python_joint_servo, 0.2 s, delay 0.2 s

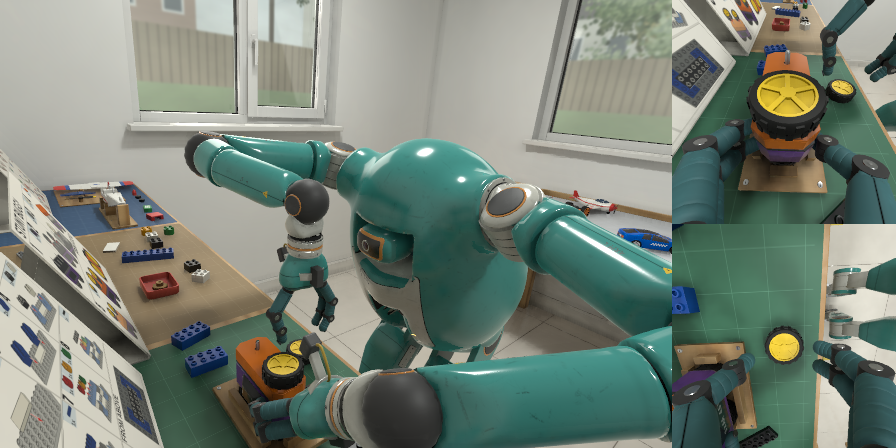R joints 118 37 -80 116 95 -84 -76, 360 24 861, -1 -1 -100, -100 0 1, 63, tips 0 -41 146, 12 39 147, -12 40 147. L joints 74 83 -59 106 -41 48 -166, 476 155 856, 0 -82 -58, -100 1 -1, 45, tips 0 32 145, 12 -31 146, -12 -30 146. Torso joints 388. Base. Camera 710 515 1255, -61 -73 -31, -78 63 6
right.servo_j([2.067, 0.651, -1.398, 2.023, 1.651, -1.461, -1.330])
right.gripper.move(0.063)
right.move_thumb(0.000, -0.041, 0.146)
right.move_index(0.012, 0.039, 0.147)
right.move_middle(-0.012, 0.040, 0.147)
left.servo_j([1.292, 1.453, -1.037, 1.857, -0.720, 0.842, -2.895])
left.gripper.move(0.045)
left.move_thumb(0.000, 0.032, 0.145)
left.move_index(0.012, -0.031, 0.146)
left.move_middle(-0.012, -0.030, 0.146)
torso.move(0.388)
base.move(0.000, 0.000, 0.000)

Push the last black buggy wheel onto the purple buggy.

right.servo_j([2.063, 0.651, -1.400, 2.022, 1.647, -1.459, -1.332])
right.move_thumb(0.000, -0.041, 0.145)
right.move_index(0.012, 0.040, 0.147)
left.servo_j([1.290, 1.448, -1.042, 1.853, -0.726, 0.839, -2.895])
left.gripper.move(0.030)
left.move_thumb(0.000, -0.001, 0.133)
left.move_index(0.012, -0.006, 0.138)
left.move_middle(-0.012, -0.005, 0.138)
